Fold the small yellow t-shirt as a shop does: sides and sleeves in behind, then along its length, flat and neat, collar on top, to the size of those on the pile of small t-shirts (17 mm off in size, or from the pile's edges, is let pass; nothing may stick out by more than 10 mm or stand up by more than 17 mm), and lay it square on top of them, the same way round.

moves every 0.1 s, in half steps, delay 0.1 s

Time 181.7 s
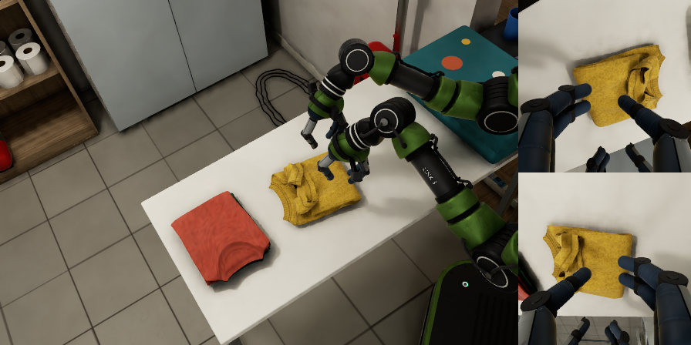C554 R512755451492599488588513546032t500475646i512525647m488524646e611727442 L520755422486599506401487498032t500525645i512476646m488476646e591731352

R533508509496500505500 L536506509501490506500
R531508510497500506500 L533510509501490506500
R530510508497500506500 L530510508501490506500
R527512507497500506500 L530514508500492507500
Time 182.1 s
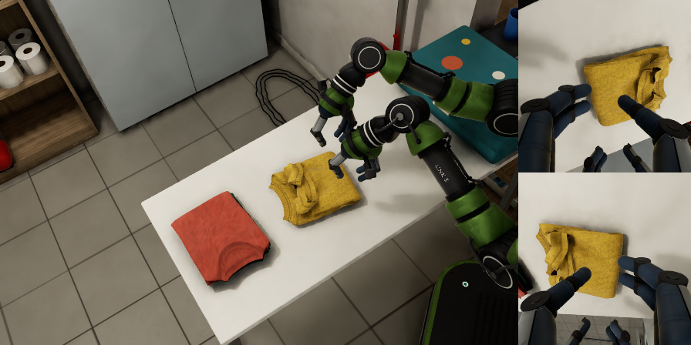C554 R517756453488598486587517546032t500475646i512525647m488524646e617730442 L526756424482598505402483493032t500525645i512476646m488476646e594732351

R527514507 L527512507500492507500
R519510505498500504500 L519510505
hold
hold
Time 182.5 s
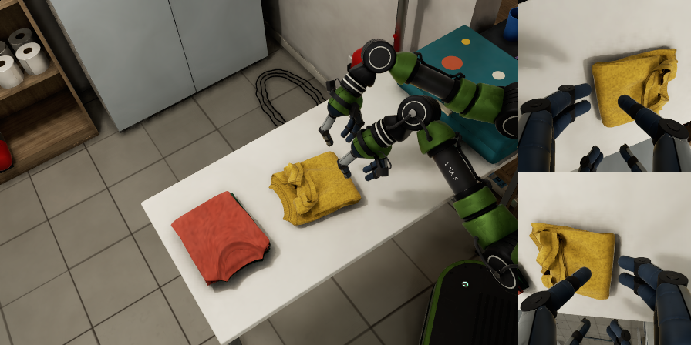C554 R522758454485598485587520546032t500475646i512525647m488524646e623731441 L531758426478597504403479488032t500525645i512476646m488476646e597732351

hold
hold
R501514497502500499500t500496500i500504500m500504501 L501514497499498498500t500503500i500497500m500497500
R499530498501498497500t500495500 L501530497501496497500
